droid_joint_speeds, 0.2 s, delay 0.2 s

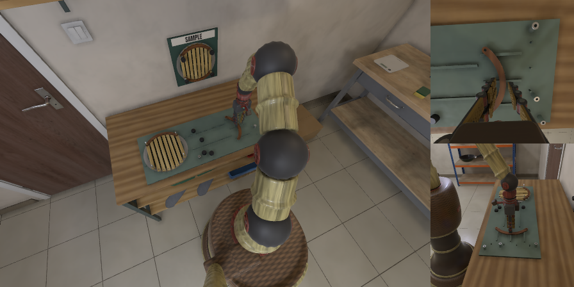R joints 24 32 29 83 0 35 -22, 596 -252 64, 1 0 -100, -3 -100 0, 29. Torso joints 243. Camera 40 161 938, 46 -21 -86, -41 -91 0

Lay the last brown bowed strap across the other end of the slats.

[0.00, 0.05, 0.02, -0.02, 0.00, -0.05, 0.00, 0.78, 0.000]
